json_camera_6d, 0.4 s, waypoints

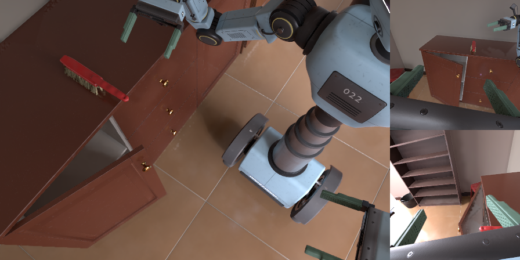R -123 -214 759, -38 92 -6, -92 -37 13, 110. L 241 178 582, -88 -27 39, 45 -74 50, 110. Camera 897, -1 -38 -93
{"right": {"position": [-0.123, -0.214, 0.759], "rotation": [-0.096, -0.109, -0.989, -0.918, -0.374, 0.130], "gripper": 0.110}, "left": {"position": [0.241, 0.178, 0.582], "rotation": [-0.149, -0.619, -0.771, 0.450, -0.737, 0.504], "gripper": 0.110}}

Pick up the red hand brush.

{"right": {"position": [-0.128, -0.212, 0.762], "rotation": [-0.105, -0.103, -0.989, -0.904, -0.404, 0.138], "gripper": 0.105}, "left": {"position": [0.241, 0.178, 0.582], "rotation": [-0.149, -0.619, -0.771, 0.450, -0.737, 0.504], "gripper": 0.110}}
